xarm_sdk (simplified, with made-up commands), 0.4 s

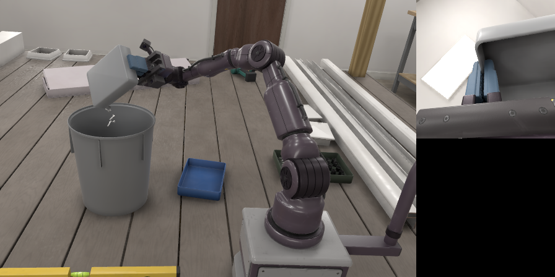R 295 395 443, -65 67 37, 33 68 -66, 2. Camera -650 254 723, 89 -7 -45, -4 -100 8
arm.set_servo_cartesian([295.4, 394.9, 442.8, -60.8, -41.0, 23.9])
arm.set_gripper_position(22)

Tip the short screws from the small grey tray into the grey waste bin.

arm.set_servo_cartesian([308.3, 373.6, 427.0, -43.3, -34.8, 6.7])
arm.set_gripper_position(0)
